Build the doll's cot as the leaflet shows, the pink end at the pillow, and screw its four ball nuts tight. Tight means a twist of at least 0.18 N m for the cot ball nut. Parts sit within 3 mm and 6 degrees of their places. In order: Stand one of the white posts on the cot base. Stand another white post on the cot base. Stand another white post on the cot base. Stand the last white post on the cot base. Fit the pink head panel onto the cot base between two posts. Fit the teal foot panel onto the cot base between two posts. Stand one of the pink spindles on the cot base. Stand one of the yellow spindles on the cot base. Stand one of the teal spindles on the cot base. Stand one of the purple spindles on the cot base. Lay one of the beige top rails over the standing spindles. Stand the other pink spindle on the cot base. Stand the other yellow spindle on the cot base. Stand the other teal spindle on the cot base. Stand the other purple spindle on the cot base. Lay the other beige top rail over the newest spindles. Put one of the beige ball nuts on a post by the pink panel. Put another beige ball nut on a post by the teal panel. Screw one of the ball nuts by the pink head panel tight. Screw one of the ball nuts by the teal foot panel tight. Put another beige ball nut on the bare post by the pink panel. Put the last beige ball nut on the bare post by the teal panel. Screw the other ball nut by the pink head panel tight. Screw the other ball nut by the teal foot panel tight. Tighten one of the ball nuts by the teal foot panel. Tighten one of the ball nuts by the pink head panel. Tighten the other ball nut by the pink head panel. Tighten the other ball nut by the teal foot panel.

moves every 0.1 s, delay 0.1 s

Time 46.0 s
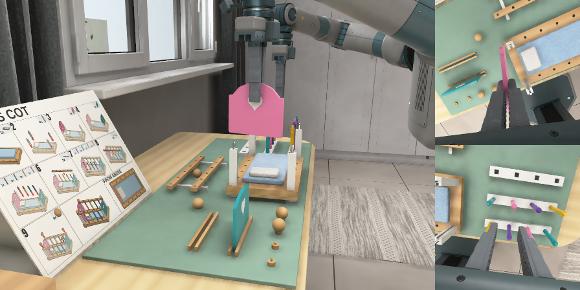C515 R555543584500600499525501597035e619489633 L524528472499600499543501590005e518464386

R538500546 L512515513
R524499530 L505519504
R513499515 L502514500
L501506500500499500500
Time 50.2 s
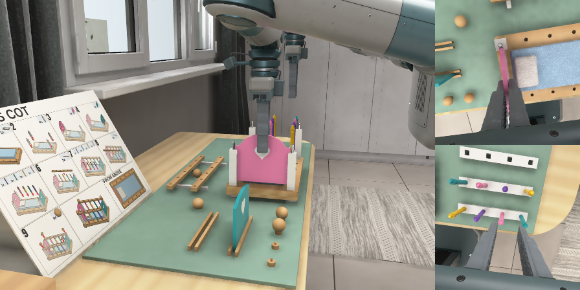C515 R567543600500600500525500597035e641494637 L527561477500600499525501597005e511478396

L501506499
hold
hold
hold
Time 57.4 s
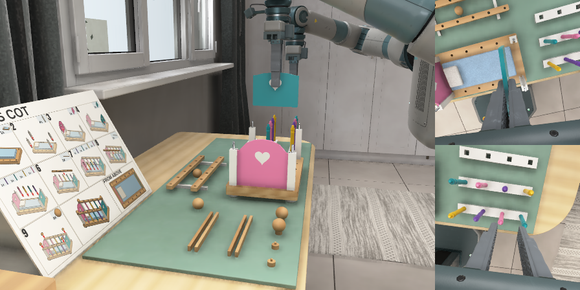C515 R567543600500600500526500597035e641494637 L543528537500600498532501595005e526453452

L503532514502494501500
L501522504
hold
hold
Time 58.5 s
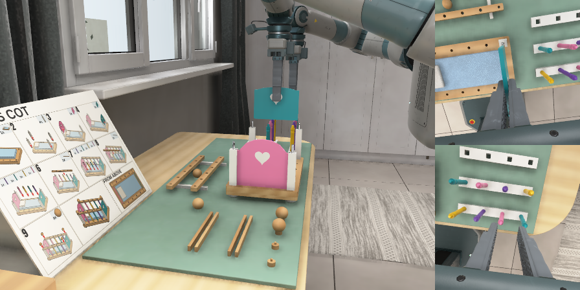C515 R567543600500600500526500597035e641494637 L544539542500600500525500597005e527459460

L500508499
L501511499
L501514499
L501515499
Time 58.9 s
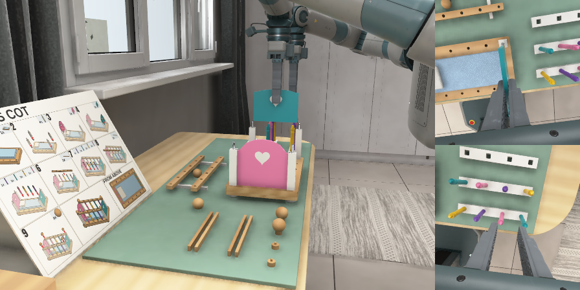C515 R567543600500600500526500597035e641494637 L544541543500600500525500597005e527460460

L501516498
L501515498e499507504
L501510498
hold
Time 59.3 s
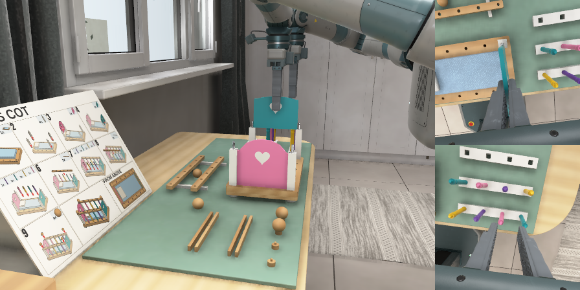C515 R567543600500600500525500597035e641494637 L544546542500600500525500597005e526463461

L501501499
hold
hold
hold
L501507499
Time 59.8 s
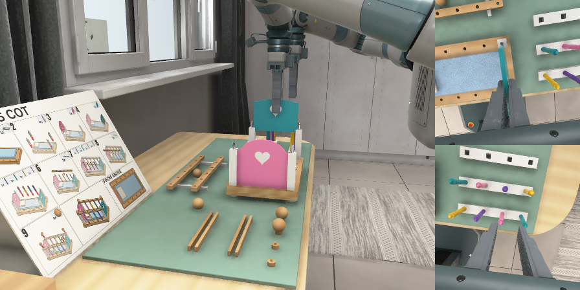C515 R567543600500600500525500597035e641494637 L544548543500600500525500597005e526463461

L501516499
L501529498
L501539499
L501542499
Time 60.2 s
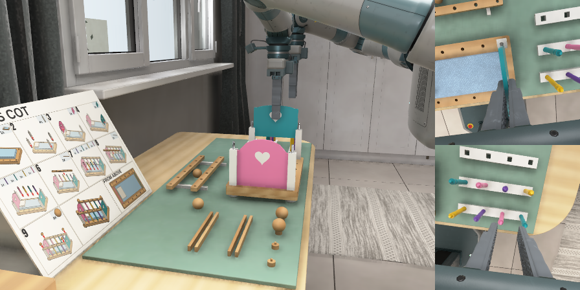C515 R567543600500600500526500597035e641494637 L544554542500600500525500597005e525465462

L501540499e497522508
L501531499
L501522498
L500512499
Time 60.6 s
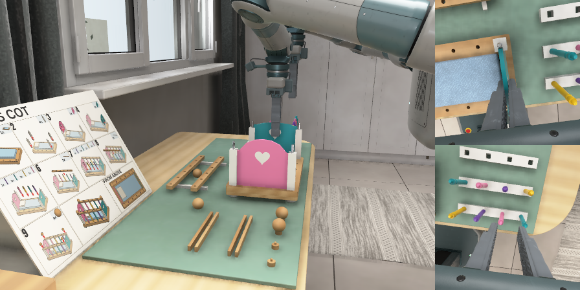C515 R567543600500600500526500597035e641494637 L544566543500600500525500597005e524472464

hold
hold
hold
L501501499500500500521
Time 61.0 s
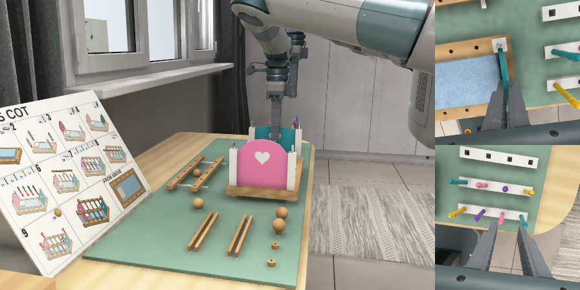C515 R567543600500600500525500597035e641494637 L544568543500600500525500597005e524474464

hold
hold
hold
R497500496 L501493498
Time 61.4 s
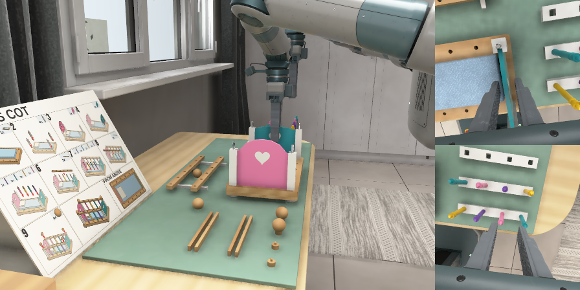C515 R567543600500600500526500597035e641494637 L544569543500600500525500597026e524474465

R491502492 L501484498
R478506484 L500467498
R463511473 L500447498
R453519466500499500500e444495493 L498435490e505465484
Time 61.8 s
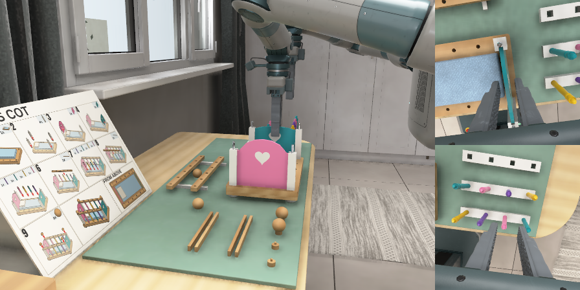C515 R563545597500600500526500597035e637494637 L544563542500600500525500597026e524472464

R452528465 L496434475e501462472
R460532471 L492447455e493467455
R475531481 L489467436e485476439
R488524490 L486484422e481486427
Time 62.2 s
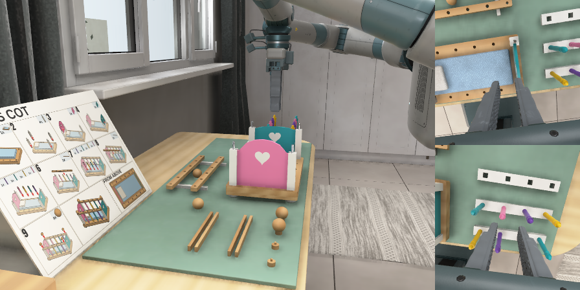C515 R548553587501600500525500597035e620493634 L542543534500600500525500597026e524460455

R496514495 L485494414e481493420
L484498411e484497416
L484500410e488501413
L484501410e493504411
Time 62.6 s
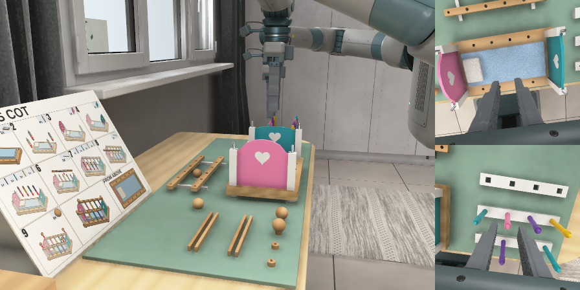C515 R546558586500600500525500597035e617495633 L537541508499600501525500597026e518456430

L484502409e499507410
L484501409e505510408
L484501410e511512407
L484501409
